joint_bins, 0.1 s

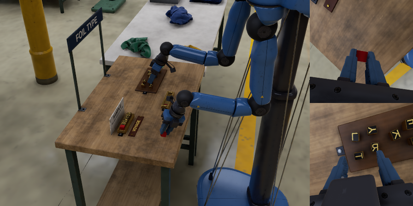R joints 12 1 99 -3 -77 6, 520 -316 73, 37 -12 -92, -31 -95 0, 59. L joints -2 -12 114 7 -78 104, 444 178 80, 38 -13 -91, -91 -23 -35, 21. Torso joints 816. Base. Camera 436 1527 1171, 3 -82 -57, -100 -3 -2

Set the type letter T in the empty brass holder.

127 129 126 127 129 129 160 130 129 126 129 128 126 0 128 128 128 128
